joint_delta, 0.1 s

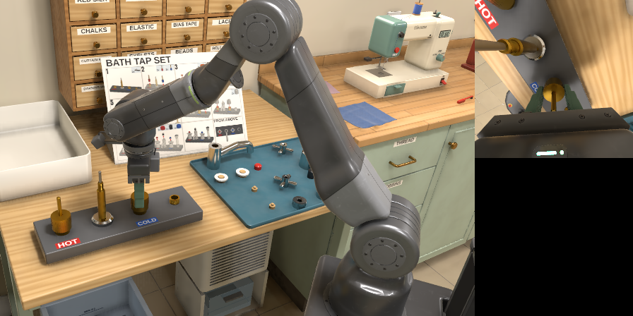R joints 1 46 78 0 56 -28, 604 -79 77, 0 0 -100, 45 -90 0, 40. Torso joints 426. Camera 158 769 760, 22 -83 -51, -95 -30 9

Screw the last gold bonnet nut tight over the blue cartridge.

R500500500500501762490
